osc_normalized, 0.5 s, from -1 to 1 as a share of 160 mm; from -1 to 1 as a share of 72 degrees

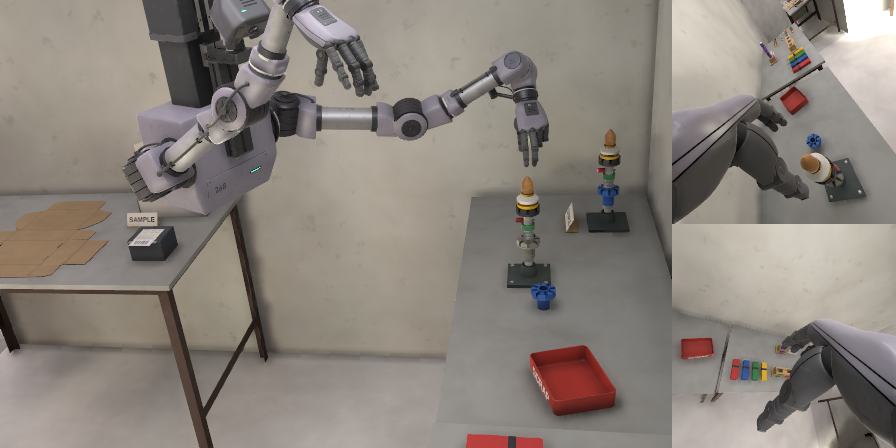R 608 -156 1542, 0 0 -100, 100 0 0, 96, tips 15 -12 123, 26 105 124, 5 106 125, -16 106 122, -40 102 103. L 569 576 1122, 0 1 -100, -64 77 1, 90, tips 15 6 124, 25 -98 126, 5 -100 125, -11 -40 67, -27 -38 60. Base. Camera 1471 -1135 1912, -62 65 -44, 76 64 -13

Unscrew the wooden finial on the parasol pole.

[0.000, 0.000, 0.000, 0.000, 0.000, 0.000, -1.00, 0.000, 0.000, 0.000, 0.000, 0.000, 0.000, 0.000, 0.000, 0.000, 0.000, 0.000, 0.000, 0.000, 0.000, 0.000, -0.004, 0.001, -0.190, 0.000, 0.000, 0.000, -0.07, 0.001, -0.107, 0.002, -0.010, 0.103, 0.001, 0.000, 0.108, 0.000, 0.000, 0.000, 0.000, 0.000, 0.000, 0.000, 0.000, 0.000, 0.000]
